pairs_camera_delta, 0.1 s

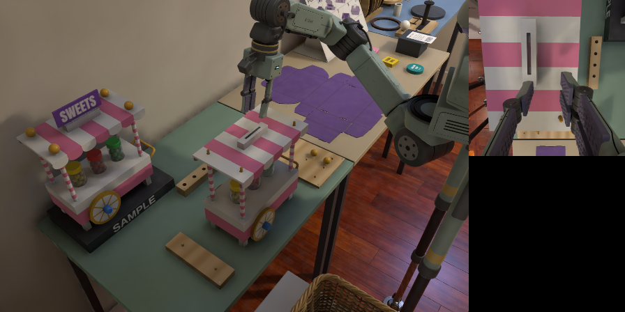R 55 -124 1043, -10 84 54, -77 -40 49, 36. Base. Camera 936, -3 -75 -66

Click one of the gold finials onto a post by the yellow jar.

position x=+14 y=-33 z=+50 rotation rx=+0.7 ry=+0.6 rz=-0.7 | base forward=+0 left=+0 turn_left=+0.0
